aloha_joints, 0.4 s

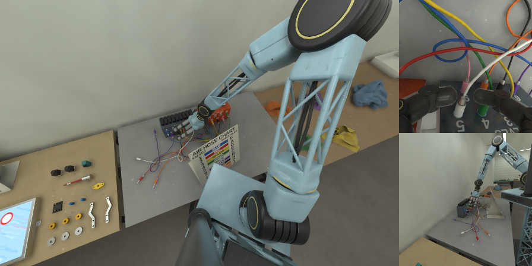R joints -17 38 35 129 -36 10 -64, 384 442 85, -6 30 -95, -79 57 23, 22, tips 0 -24 157, 30 124 157, 0 22 160, -30 125 157. Torso joints 585. Camera -1 229 866, 42 19 -89, 40 -92 0
[-0.289, 0.669, 0.611, 2.249, -0.634, 0.173, -1.113, 0.15, 0.000, -0.024, 0.157, 0.030, 0.124, 0.157, 0.000, 0.022, 0.160, -0.030, 0.125, 0.157, 0.585]

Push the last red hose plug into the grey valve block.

[-0.218, 0.645, 0.742, 2.189, -0.481, 0.434, -1.167, 0.14, 0.000, -0.024, 0.158, 0.030, 0.124, 0.157, 0.000, 0.021, 0.160, -0.030, 0.124, 0.158, 0.585]
